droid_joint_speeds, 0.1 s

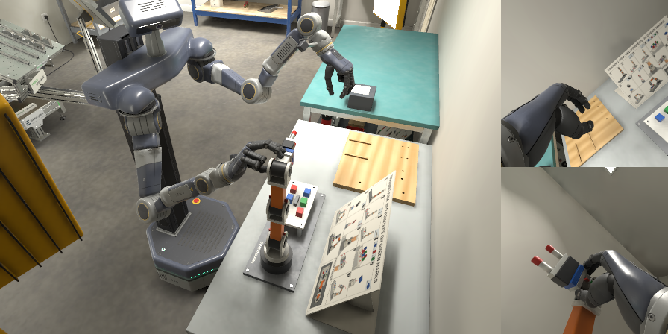R joints 59 36 -47 105 10 3 15, 592 -315 418, 100 0 3, -3 9 100, 32, tips 15 26 124, 23 75 125, 7 70 124, -10 43 56, -22 42 51. L joints -19 92 23 55 -19 -101 -12, 662 96 407, 9 -8 -99, -97 21 -11, 23, tips 15 -28 125, 24 -66 126, 7 -66 126, -10 -40 66, -21 -39 59. Torso joints 504. Base. Camera 776 -921 972, -30 68 -67, 93 37 -3

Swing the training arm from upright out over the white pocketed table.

[0.27, 0.18, -0.49, 0.01, -0.19, 0.17, -0.12, 0.83, 0.000, 0.000, 0.000, 0.000, 0.000, 0.000, 0.000, 0.000, 0.000, 0.000, 0.000, 0.000, 0.000, 0.000, 0.000, 0.00, 0.00, 0.00, 0.00, 0.00, 0.00, 0.00, 0.75, 0.000, 0.000, 0.000, 0.000, 0.000, 0.000, 0.000, 0.000, 0.000, 0.000, 0.000, 0.000, 0.000, 0.000, 0.000, 0.000, 0.000, 0.000, 0.00]
